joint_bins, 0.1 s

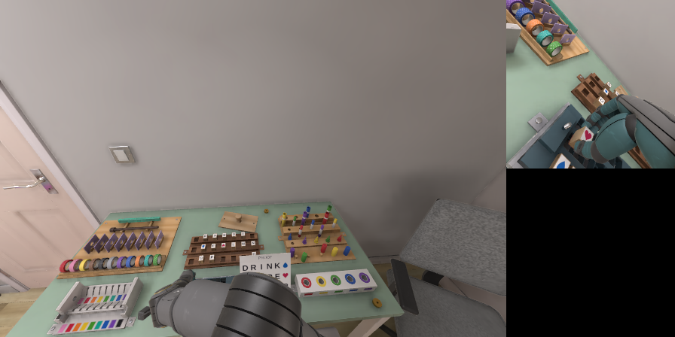R joints -79 26 -14 116 -53 36 111, 312 344 64, 0 0 -100, 100 -1 0, 17, tips 13 24 105, 18 53 106, 4 54 105. Torso joints 509. Base. Camera 28 152 723, 84 -8 -53, -9 -100 0

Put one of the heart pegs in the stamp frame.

128 128 128 128 128 128 128 5 128 128 128 128 128 128 128 128 128 128 128 128 128
